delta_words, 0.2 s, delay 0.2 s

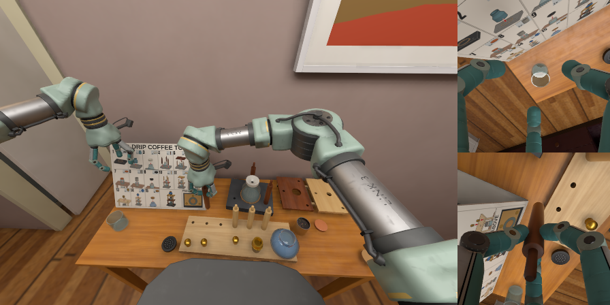R -87 465 355, 0 99 11, -17 10 -98, 16, tips 0 -15 146, 14 8 146, -14 8 146. L -405 376 422, 0 100 0, 100 0 -3, 69, tips 0 42 146, 37 -22 146, -37 -21 147. Base. Camera 645, 0 62 78, 100 0 0

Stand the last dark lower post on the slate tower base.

R right 89 down 1 away 55 tipaway 0 close 14t500519489i476486483m524486483 L right 0 tipaway 0 close 1t500500500i500500500m500500500 B500500500
